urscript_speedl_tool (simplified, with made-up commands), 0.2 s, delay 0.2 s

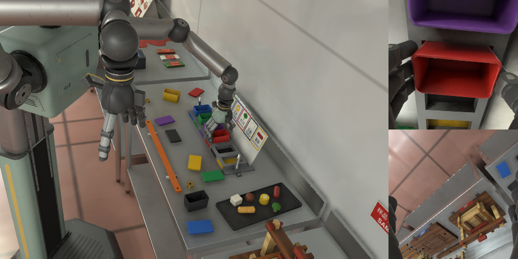R -113 552 721, 0 100 0, 33 0 95, 126, tips 0 -75 145, 23 74 147, 0 74 147, -23 74 147. L 231 1047 1441, 0 100 0, 94 0 35, 80, tips 0 52 145, 23 -46 147, 0 -46 147, -23 -46 147. Base. Camera 1101, 6 58 81, 99 -11 0

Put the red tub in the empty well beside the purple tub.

right: speedl(in_tool([0.000, 0.000, 0.000, 0.00, 0.00, 0.00]), a=5)
right: rq_move(0)
right: set_thumb([0.000, 0.000, 0.000])
right: set_index([0.000, 0.000, 0.000])
right: set_middle([0.000, 0.000, 0.000])
right: set_ring([0.000, 0.000, 0.000])
left: speedl(in_tool([0.002, 0.001, 0.001, 0.00, 0.00, 0.00]), a=5)
left: rq_move(88)
left: set_thumb([0.000, 0.048, 0.000])
left: set_index([0.000, -0.030, 0.000])
left: set_middle([0.000, -0.029, 0.000])
left: set_ring([0.000, -0.029, 0.000])
set_base([0.000, 0.000, 0.00])
